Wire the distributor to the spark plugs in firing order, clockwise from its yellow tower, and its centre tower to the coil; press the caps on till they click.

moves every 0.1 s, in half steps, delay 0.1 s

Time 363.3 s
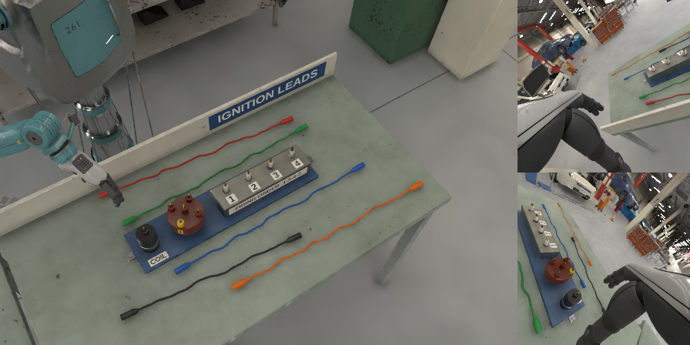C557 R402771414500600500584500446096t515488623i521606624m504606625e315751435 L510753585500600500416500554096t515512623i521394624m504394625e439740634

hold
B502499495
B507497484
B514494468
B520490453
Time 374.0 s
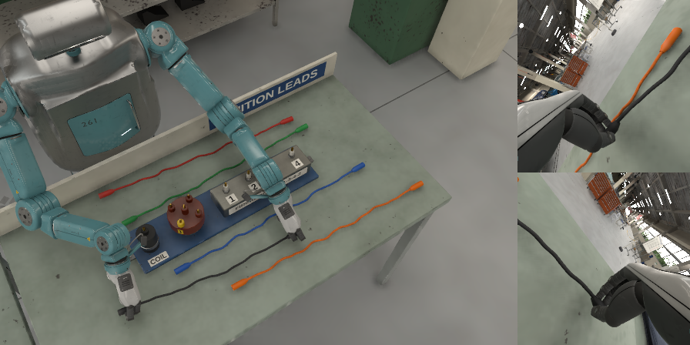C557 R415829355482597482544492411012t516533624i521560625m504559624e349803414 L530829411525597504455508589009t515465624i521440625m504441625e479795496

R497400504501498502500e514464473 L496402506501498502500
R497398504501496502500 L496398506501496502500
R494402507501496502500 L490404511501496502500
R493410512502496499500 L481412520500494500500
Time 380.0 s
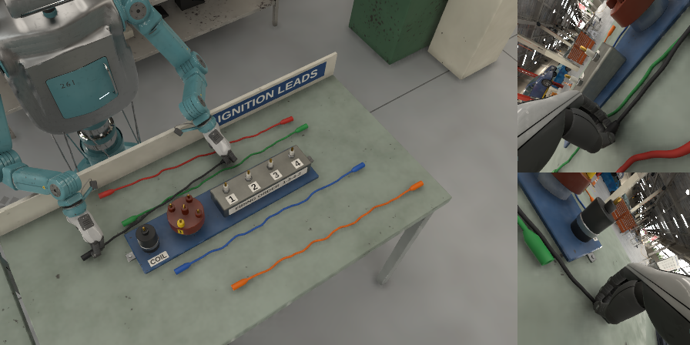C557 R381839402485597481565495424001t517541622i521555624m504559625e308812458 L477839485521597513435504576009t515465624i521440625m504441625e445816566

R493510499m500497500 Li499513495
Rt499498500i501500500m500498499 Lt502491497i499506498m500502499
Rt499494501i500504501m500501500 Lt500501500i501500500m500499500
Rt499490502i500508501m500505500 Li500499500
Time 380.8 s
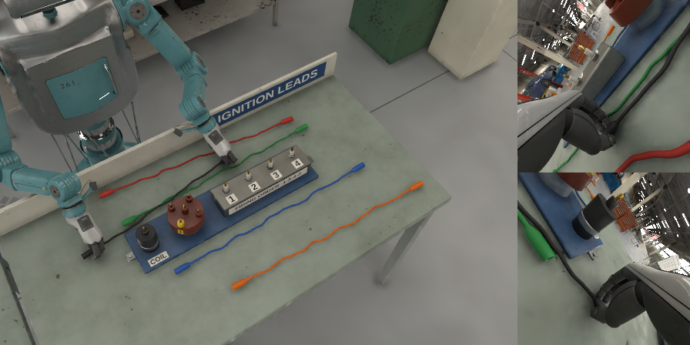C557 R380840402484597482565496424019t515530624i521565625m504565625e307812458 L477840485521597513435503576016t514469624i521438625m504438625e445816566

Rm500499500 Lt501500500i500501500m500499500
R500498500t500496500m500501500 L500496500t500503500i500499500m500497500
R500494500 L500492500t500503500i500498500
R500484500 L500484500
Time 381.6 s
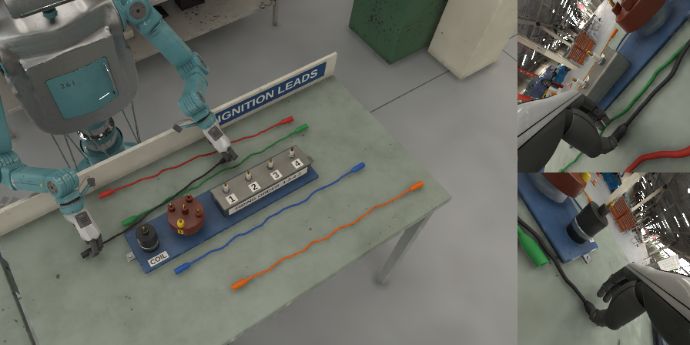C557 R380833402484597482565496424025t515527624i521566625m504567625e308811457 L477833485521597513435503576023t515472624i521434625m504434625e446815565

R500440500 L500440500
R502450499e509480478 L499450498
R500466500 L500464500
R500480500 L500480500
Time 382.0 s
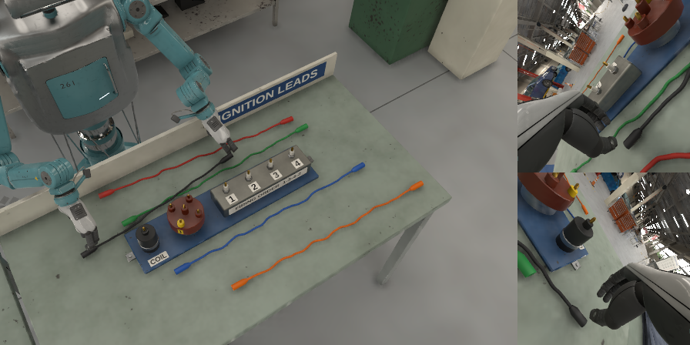C557 R380822402484597482565496424024t515527624i521566625m504567625e310807453 L477822485521597513435503576023t515472624i521434625m504434625e449812560

L500492500
R500498500
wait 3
R500500500 L500498500
R500490500e504492505 L500490500e500488500
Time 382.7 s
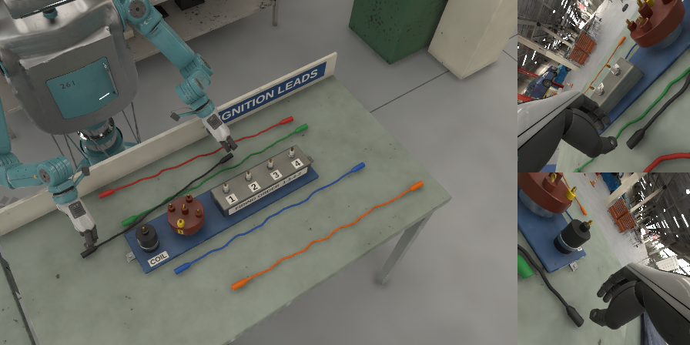C557 R380820402484597482565496424024t515527624i521566625m504567625e311806451 L477820485521597514435503576023t515472624i521434625m504434625e450812559

R500476500e507480510 L500476500e496478500
R500462500e506466513 L500462500499498498500e488466499
R500452500e508458512 L498452501e488460497
R500446500e507454510 L500446500e488456494
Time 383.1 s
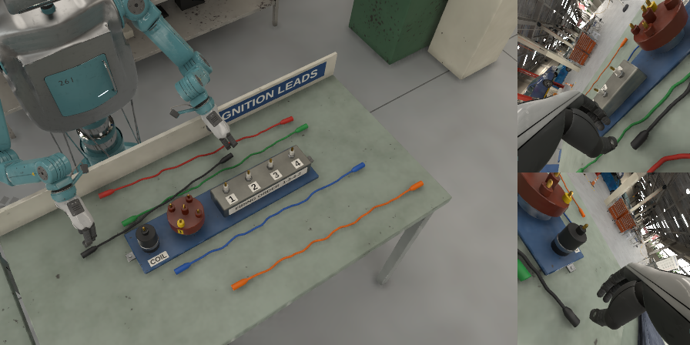C557 R380815402484597482565496424024t515527624i521566625m504567625e312802453 L477815485521597513435504576023t515472624i521434625m504434625e449808559

R500452500e504454509 L501452502e489456496
R500454500e502454510 L500456500e491456500
R500458500e502456510 L500458500e491456500
R500460500e502456510 L500458500e491458500
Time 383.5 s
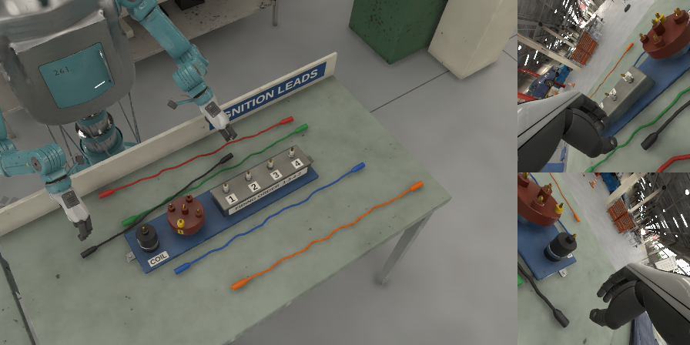C557 R380804402484597482565496424024t515527624i521566625m504567625e313792455 L477804485521597514435504576023t515472624i521434625m504434625e447798558

R500462500e501458511 L500462500e489460501
R500460500e502456510 L500460500e491458500
R500458500e504456509 L500458500e491456500
R500458500e504456509 L500458500e491458500
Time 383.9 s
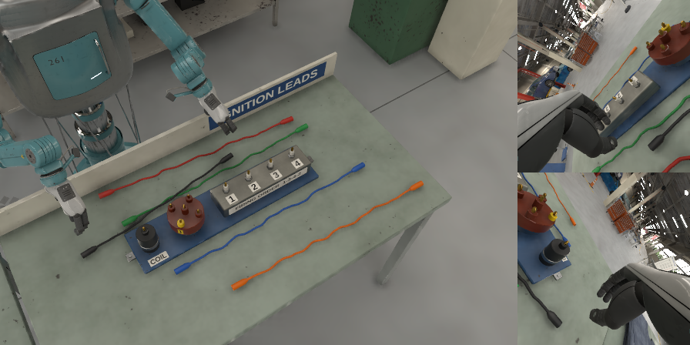C557 R380796402484597482565496424024t515527624i521566625m504567625e314783457 L477796485521597514435504576023t515472624i521434625m504434625e445789558

R500462500e502458510 L500462500e488460499
R500470500e502460513 L500470500e487462502
R500480500e502472513 L500482500e487472502
L500494500501500502500e491490500
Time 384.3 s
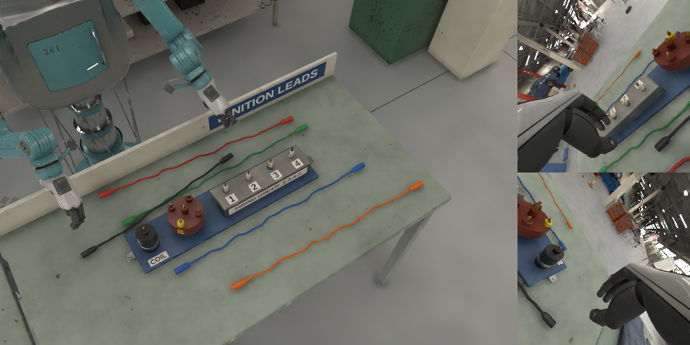C557 R380788402484597482565496424024t515527624i521566625m504567625e314774459 L477787485521597513435504576023t515472624i521434625m504434625e443780558

R500502500 Le496500497
hold
hold
hold
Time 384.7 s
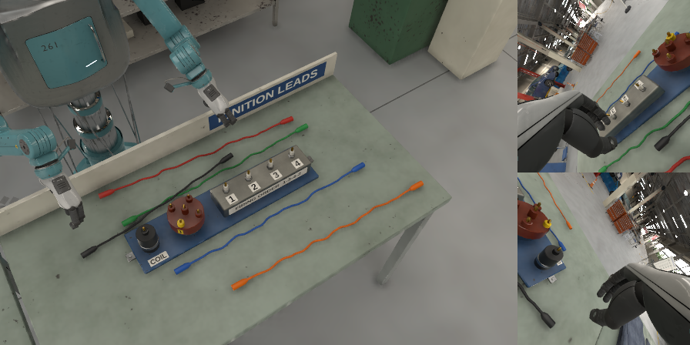C557 R380787402484597482565497424024t515527624i521566625m504567625e315773460 L477787485521597514435503576023t515472624i521434625m504434625e442779558

B501501500
B503506500
L502500499 B507515500
B511524499
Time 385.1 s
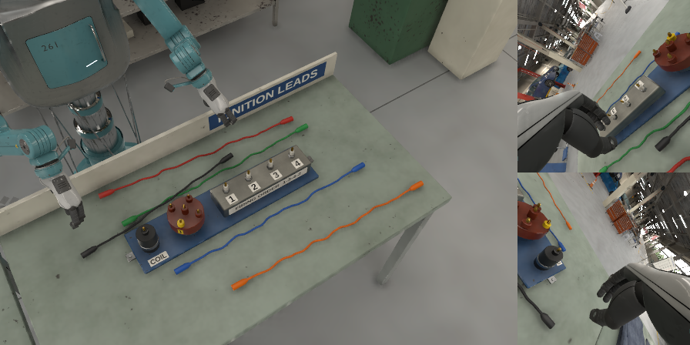C557 R380787402484597482565496424024t515527624i521566625m504567625e316773460 L478787485521597514435503576023t515472624i521434625m504434625e443779558

B514532499
B517539499
B520546500
B523552499
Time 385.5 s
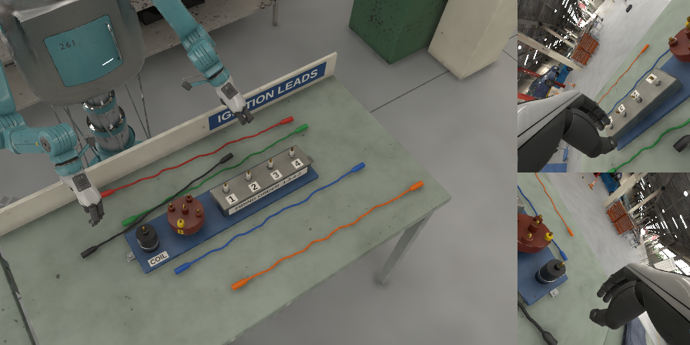C557 R394787404484597482565496424024t515527624i521566625m504567625e329773462 L492787487521597514435503576023t515472624i521434625m504434625e457779560

B525556499
B527559499
B528561499
B528563499
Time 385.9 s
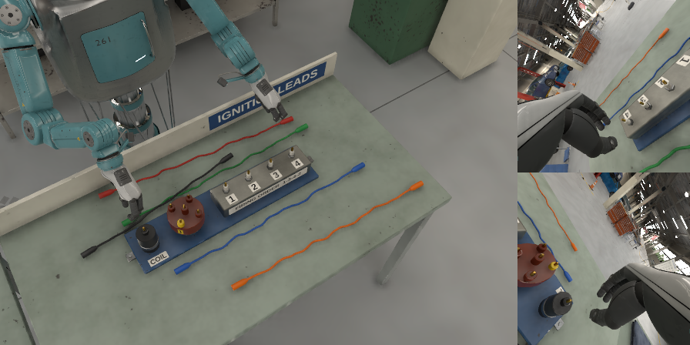C557 R420787408484597482565496424024t515527624i521566625m504567625e355773466 L518787491521597514435503576023t515472624i521434625m504434625e483779563

B527563499
B527561499
B526558499
R499500498 B525555499
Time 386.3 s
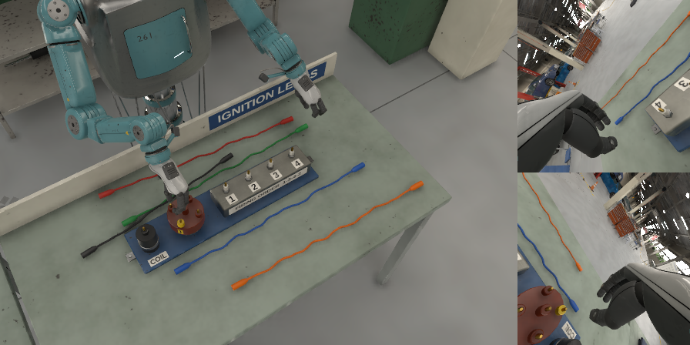C557 R450787413484597482565496424024t515527624i521566625m504567625e385773471 L548787495521597514435503576023t515472624i521434625m504434625e513779568

B522550499
B519544499
B516537499
B513529499
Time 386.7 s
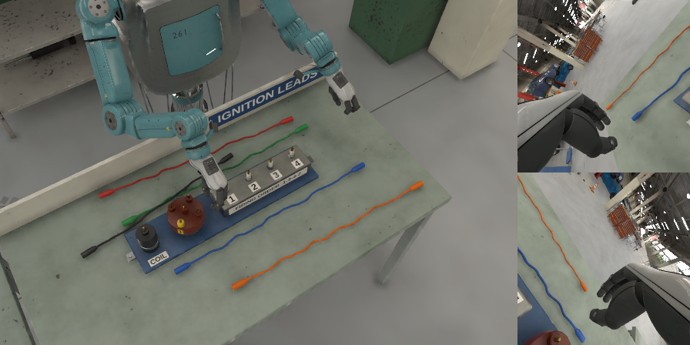C557 R471787416484597482564496423024t515527624i521566625m504567625e409772475 L569787498521597514436503576023t515472624i521434625m504434625e537779571

B510521500
B506513500
hold
hold
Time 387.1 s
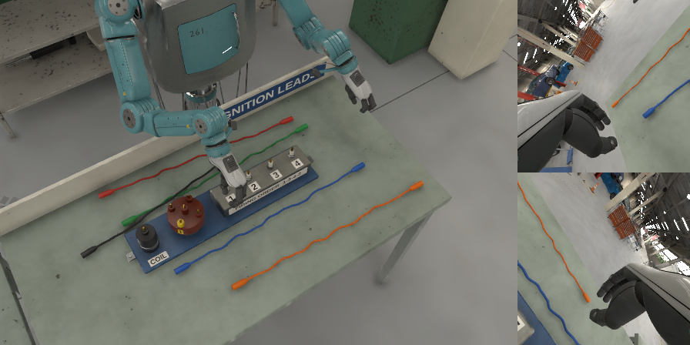C557 R484787418484597482564496423024t515527624i521566625m504567625e420772476 L582787500521597514436503577023t515472624i521434625m504434625e548779573

hold
hold
hold
R492504493t500499500i500501500 L505506496i500499500m500499500
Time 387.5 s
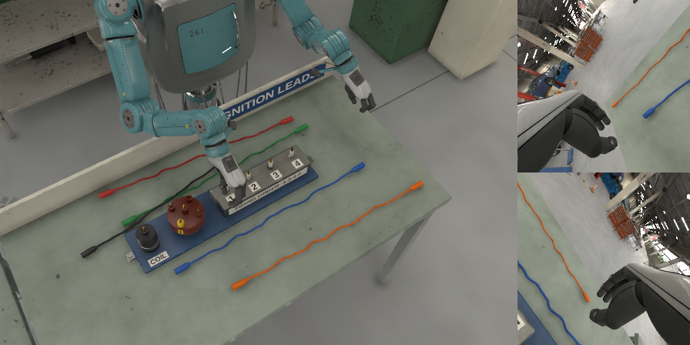C557 R484787418484597482564496423024t515527624i521566625m504567625e419772476 L582787500521597514436503577023t515472624i521434625m504434625e548779572

R481508483503502501500 L507510488500502500500
R466514470504504500500 L513518476499506498500
R456518459504504500500 L518528467497508499500
R439526447507506501500 L522536458497508499500
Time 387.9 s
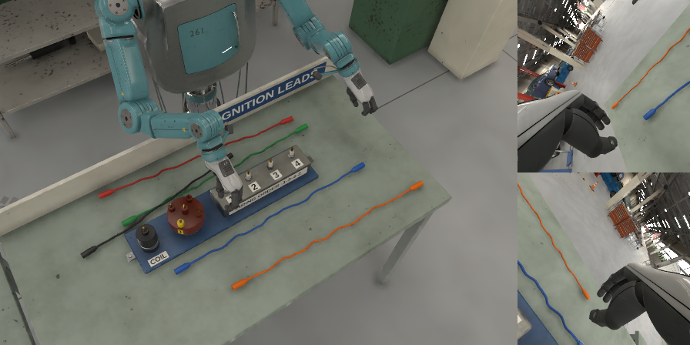C557 R481788416483597483563497423025t515527624i521567625m504567625e417772476 L583788498521597513436503577024t515473624i521434625m504433625e548779572

R431528440507506501500 L525542455497508499500
R428530437507506501500 L525548455497508499500
R431534438507506501500 L523552460497508499500
R434540441507506501500 L518558467497508499500
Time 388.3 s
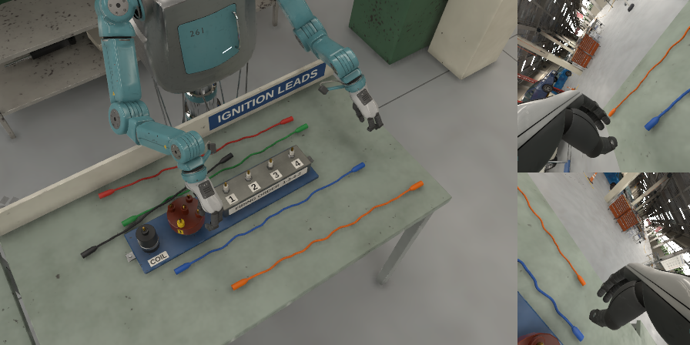C557 R466794403482598490560502420025t515526624i521567625m504567625e411771473 L589797488522597510442505581024t515473624i521433625m504433625e548778568

R438550445505506502500 L514562473497506499500
R442560452504506500500 L511564477497504499500
R449568458504506500500 L509564482497504499500
R460574466 L507564488
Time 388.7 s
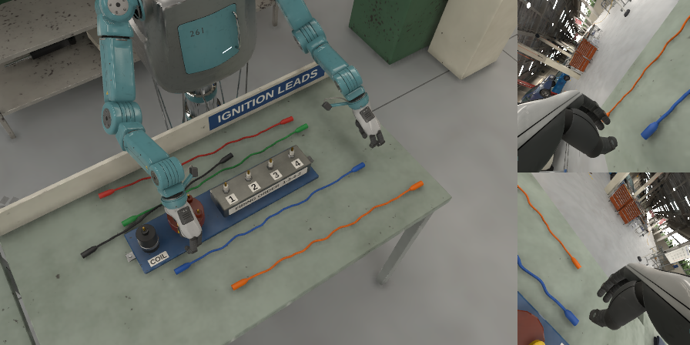C557 R453805391481598495556507418025t515526624i521567625m504567625e407768470 L592810482523597508445506584024t515473624i521433625m504433625e546778566

R470576474503502501500 L505562491499502498500
R482570486 L502554495
R490560494500502500500 L500546500
R497544499 L499532503
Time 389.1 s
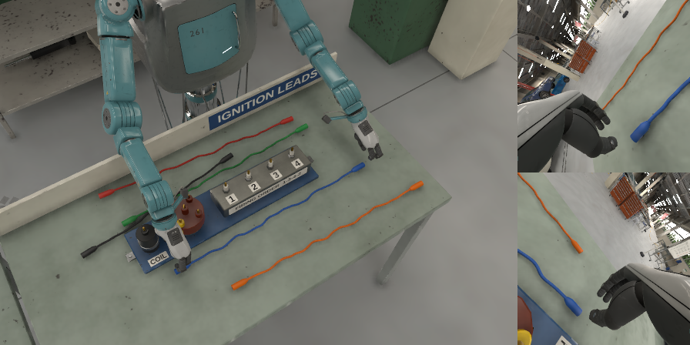C557 R446820386481598498554509417025t515526624i521567625m504567625e408767469 L593823479524597507447507584024t515473624i521433625m504433625e544778565

R500530500 L501522502
R500514500 L500510500
hold
hold
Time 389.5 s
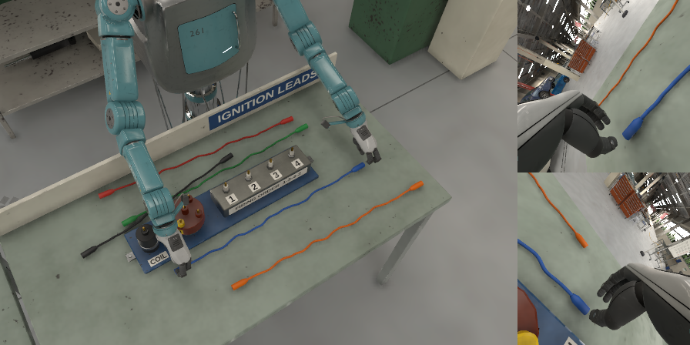C557 R446827386481598498554509416025t515526624i521567625m504567625e410767470 L593828480524597507447507584024t515473624i521433625m504433625e543779565

hold
R500500500
L500502500
R503506501 L496506497
R506514504 L491512495
R510524506 L487522491
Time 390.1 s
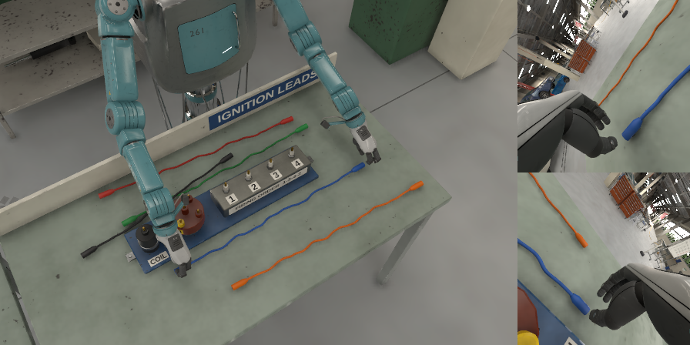C557 R446827386481598498554509416025t515526624i521567625m504567625e410767470 L593829480524597507447507584024t515473624i521433625m504433625e543779564

R513532509500502500500t500503500i500498500m500498500 L484532490t501498500i500501500m500502500
R513540509t500506500i500495500m500496500 L481538487500498500500t501496500i500503500m500504500
R511540508m500496500 L481540489
R507532506t500505500i500495500m500495500 L488534493t500497500i500504500m500504500
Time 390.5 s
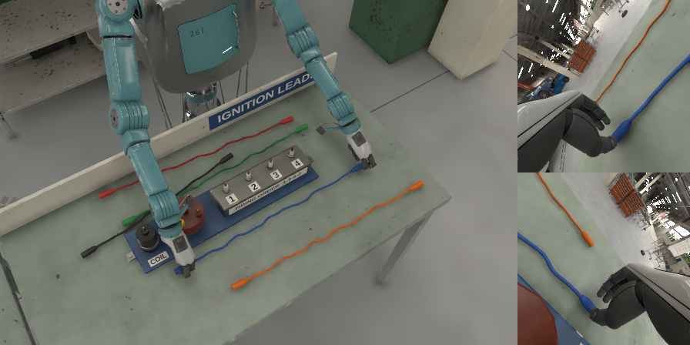C557 R448834387481598498553509416021t515529625i521565625m504565625e413767470 L590835477524597507446507584021t515471624i521434625m504435625e540779562

R504524505t500505500i500495500m500495500 L493524494t500497500i500504500m500504500
R502516504t500505500i500495500m500495500 L496516497m500504500
R501510502t500501500i500499500m500501500 L499510498t500502500i500504500m500504500
Rt501508497i500495498m500499499 Li500504500m500499500
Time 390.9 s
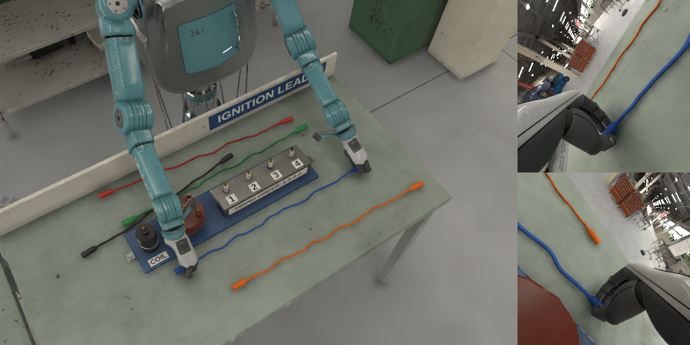C557 R449839388481598498553508416011t515533625i521560626m504559625e416767470 L588840476524597507446507584015t514469624i521439625m504440625e538779559

Rt502516494i499490496m500496498 Lt501497500i500501500m501500500
Rt503521492i499487495m500494497 Lt502488497i500504498m501502499
Lt503480494i499509496m500506498
Ri500486495m500494498 Lt504479493i499511496m500507497
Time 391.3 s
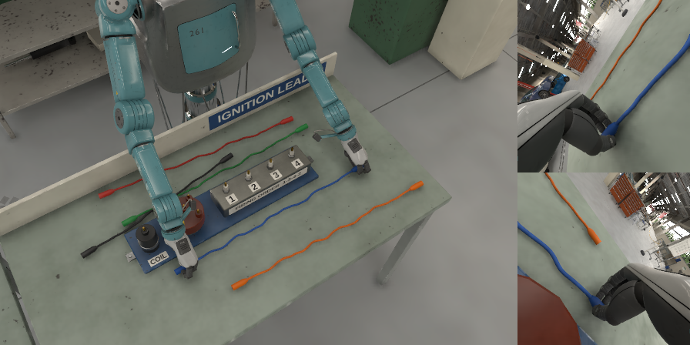C557 R449839388481598498553508416009t515535624i521560625m504560625e416767470 L588840476524597507446507584014t514469624i521440625m504440625e538779559

hold
hold
R501500502 L501500502
R501490502 L501492502
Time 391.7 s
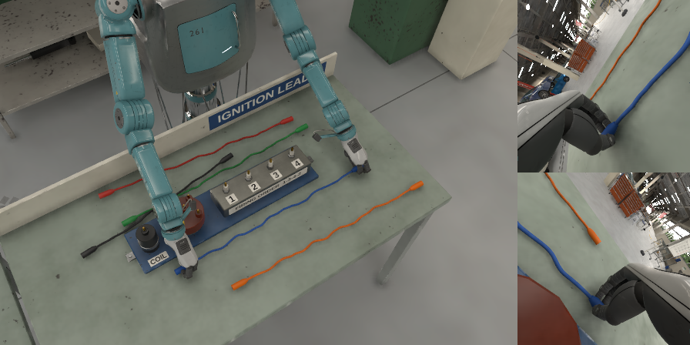C557 R449839388481598498553508416009t515535624i522559625m504559625e416767470 L588840476524597507446507584011t514467624i521441625m504441625e538779559

R500472500 L500472500
R498450501 L498450501t502487496i500507497m500504498e516498515
R496432502 L499428503e522496518
R498416501 L499414503i500508497m500504499e522494514
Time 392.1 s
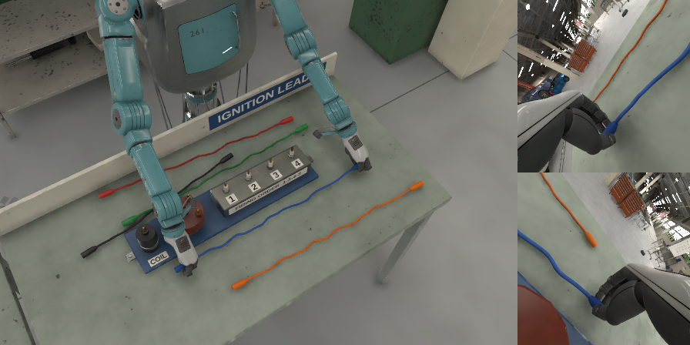C557 R450833388481598498553509416009t515535624i522559625m504559625e413768471 L588835476524597507446507584011t515467624i521440625m504441625e540779561

R496404502 L499402503e520494508
R497396504 L497394504t502485495i500509497m501505498
R494396507 L497392508t502483494i499511496m501506497
R494398512 L494396512501500502500t502481493i499512496m500507497
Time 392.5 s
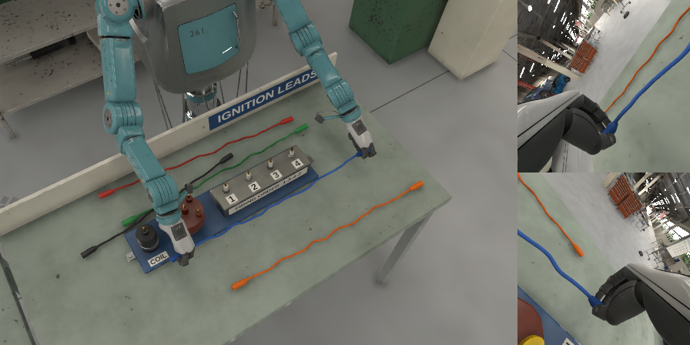C557 R449814389481598498553509416009t515535624i522559625m504559625e407768471 L587815477524597507446507584012t515467624i521440625m504440625e544778564

R487404524503500501500 L489402523
R480414538 L480410536501500502500m500506498
R469430557503500501500 L470430554
R461448572 L463448571504500503500
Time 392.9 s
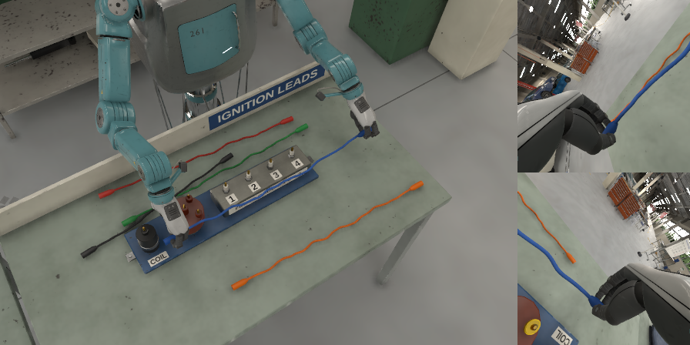C557 R446794394480598498553509416009t515535624i522559625m504559625e402767469 L585794481524597507446507584011t515466624i521440625m504441625e548776564

R454466584504500500500 L456466581
R452482589 L453482587
R451498592505502502500 L452498589501502502500
R451510592 L452510589
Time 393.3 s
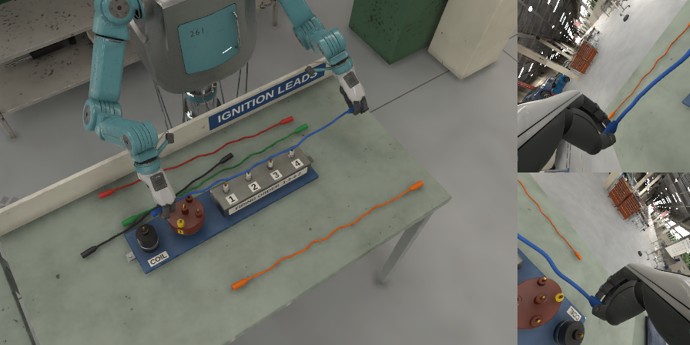C557 R438785410481598499553510416009t515535624i522559625m504559625e391771475 L576785498523597508446506584011t515466624i521440625m504441625e548780574

R453526587 L454528584502500504500
R456544579 L458546575
R462564569504500500500 L463564566
R467580560 L468578559503500501500t500488496i500508497m500504498
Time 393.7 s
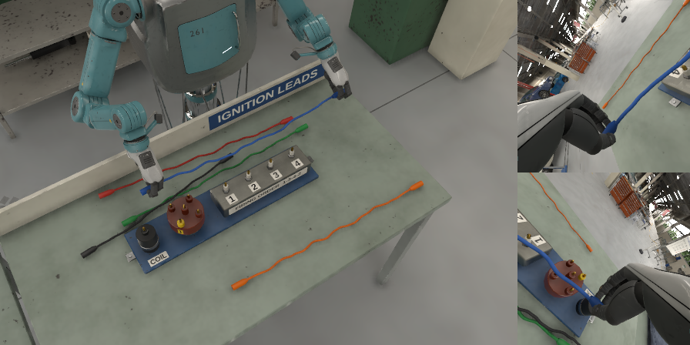C557 R428790429480598501553511416009t515535624i522559625m504559625e378778488 L566790515521597508447505585011t515466624i521440625m504441625e542785591

R472590553503500501500 L471590551
R475594545 L475596545
R480598538501500502500 L480600536501500502500
R483600530 L485600529e468492559
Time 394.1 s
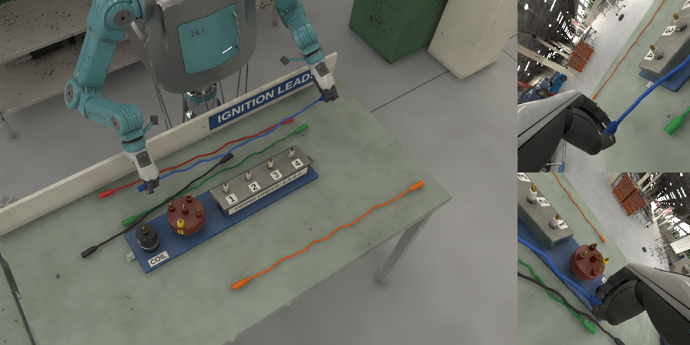C557 R422808440480598502553513416009t515535624i522559625m504559625e370782506 L560808526521597509447504585012t514467624i522440625m504440625e533787611

R489594523t504519493i498487495m501494497 L489596523
R491586518 L491588518t501485496i499509497m501505498
R493572514 L493574512t501483495i499511496m501506498
R494558510 L495558509500502500500t501481494i499512496m500507498
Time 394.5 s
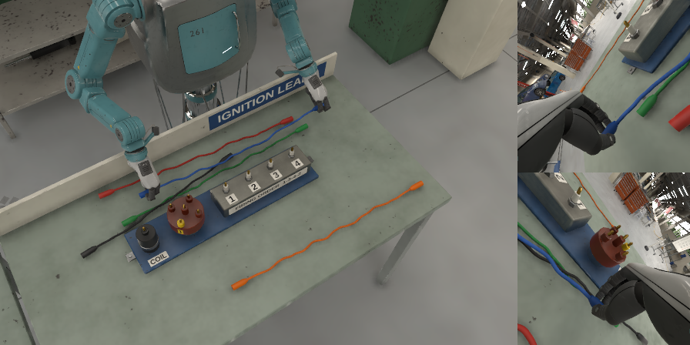C557 R419828445479598503553514416009t516535624i521559625m505559625e368784518 L557828532520597509447503585012t514467624i521440625m504440625e526786620

R498542505 L495542504t501484495i499510497m500506498
R500530504 L496530502t501488496i499508497m500505498
R501520502 L498520501
R500512500 L500512500
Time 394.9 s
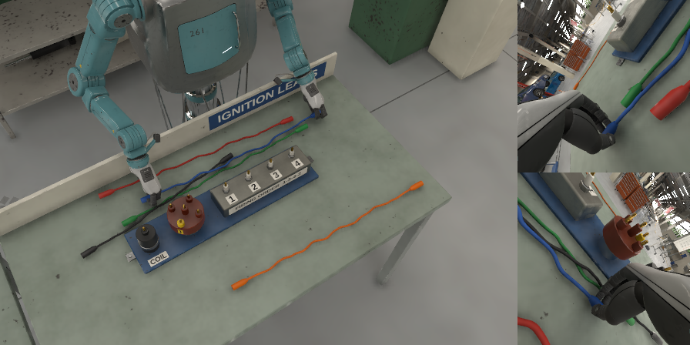C557 R418838447479598503553514416009t516535624i521559625m505559624e369785521 L556838533520597509448503585011t514467624i521440625m504440625e523786621

R500506500 L500506500
hold
hold
Rt502515495i500490496m500496498 Lt501490497i500505498m500503499
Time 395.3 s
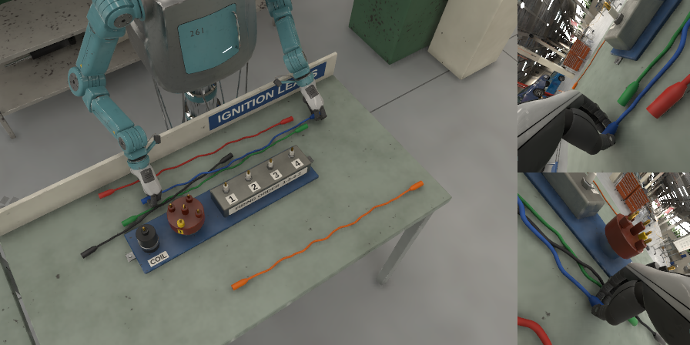C557 R418839447479598502553513416009t516535624i521559625m505559624e369785521 L556840533521597509448503585012t514467624i521441625m504441625e523787621

Rt501505499i500497499m500499500 Lt500497499i500502499m500501499
Rt500499500i500501500m500501500 Lt500501500i500499500m500499500
Rt500499500i500501500m500501500 Lt500501500i500499500m500499500
Rt500499500i500502500m500502500 Lt500502500i500498500m500498500
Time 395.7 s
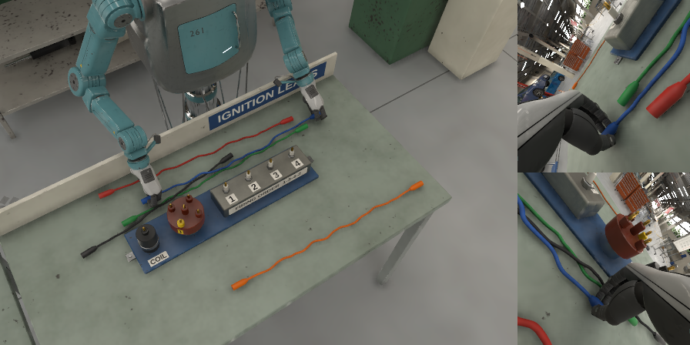C557 R418839447479598502553513416011t515534624i521560625m505559625e369785521 L556840533520597509448503585014t514469624i521440625m504440625e523787621

Rt500498500i500502500m500503500 Lt500502500i500498500m500498500
Rt501497500i500504500m500504500 Li500498500m500498500
Rm500502500 Li500499500m500498500
Rt501498499 Lt501500500i500499500m500498500
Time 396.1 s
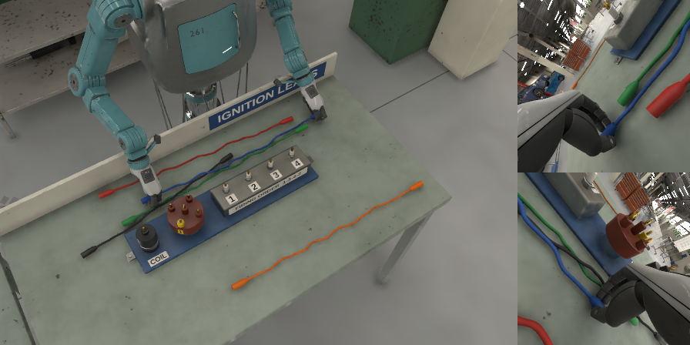C557 R418839447479598503553514416017t515531624i521563625m505562625e369785521 L556840533520597509448503585018t513471624i521438625m504438625e523787621

Rt500499499 Li500499500
Rt500498500i500503500m500502500 Lt501502500i500497500m500497500
R499494498 L500494500t501502500
R499488498i500503500m500503500 L500488500
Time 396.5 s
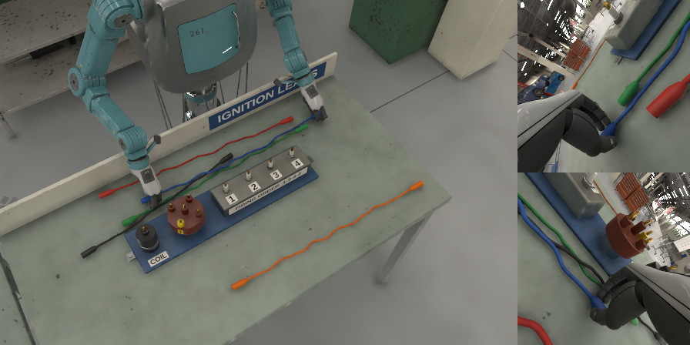C557 R418839447479598503553514416021t516528624i521565625m505564625e369785521 L556840533520597509448503585022t514472624i521435625m504435625e523787621

R500474500t499499500i500501500 L500476500
R500462500t499497500i500503500m499504500 L500462500t500503500i500496500m500497500
R502444499 L502444499
R506430495 L506430495
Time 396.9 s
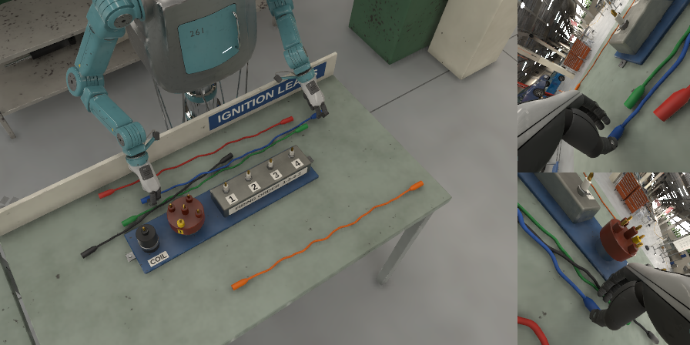C557 R418833447479598503553513416027t515526624i521568625m504568625e368784521 L556834533520597509448503585027t515474624i521432625m504432625e524786622

R516420483 L517422485
R530422470498502501500t500499500 L532422474
R545426454496502500500 L546426462500500500500
R555432443 L560430454499500498500
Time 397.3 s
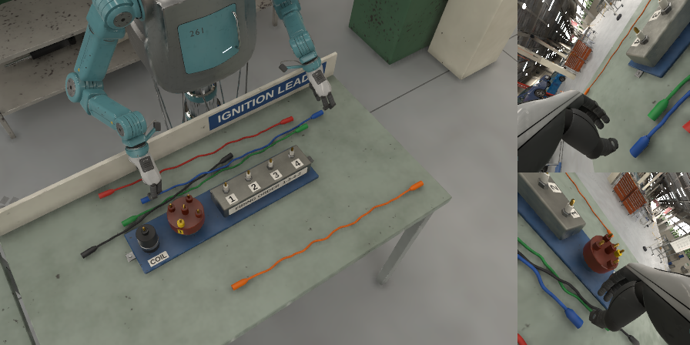C557 R422817443479598501552512415029t515525624i521569625m504569625e369784513 L561817529521597509448503585030t515475624i521430625m504431625e530786618

R560436436495500498500 L568436448
R566438433493500499500 L573438443
R568440434493500499500 L574438442
R568440432493502499500 L573438443499500498500
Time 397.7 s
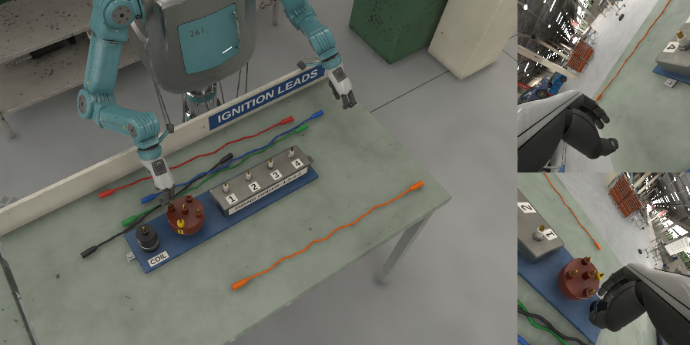C557 R436803429480598498552509415030t515524624i521569625m504569625e381783496 L575804518521597509448504585030t515475624i521430625m504431625e542785603

R566440433495502498500 L573438443
R566438433495500498500 L573438443
R566438433492500497500 L573438443
R566440433492500497500 L573440443497502499500
